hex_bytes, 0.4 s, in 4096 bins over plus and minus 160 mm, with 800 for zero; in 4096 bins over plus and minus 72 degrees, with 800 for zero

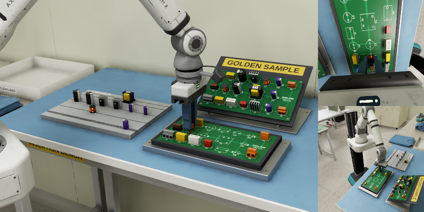R 58 492 1045, -1 100 0, -51 0 -86, 19. Base. Camera 553, -2 39 92, 100 5 0

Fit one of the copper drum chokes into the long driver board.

800808849800800800FF4800800800
